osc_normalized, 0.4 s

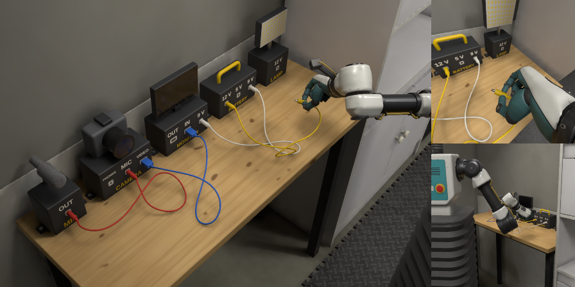R 376 -463 104, 47 -4 -88, -17 -98 -5, 1, tips 18 35 106, 19 56 108, 7 45 63, -10 43 55, -22 42 50. Base. Camera 703 633 1018, -5 -72 -69, -100 6 1

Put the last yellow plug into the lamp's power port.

[-0.130, -0.526, -0.051, 0.084, 0.028, -0.390, 1.00, -0.001, 0.007, 0.002, 0.006, -0.007, -0.001, 0.000, 0.000, 0.000, 0.000, 0.000, 0.000, -0.003, 0.000, 0.007, 0.000, 0.000, 0.000]
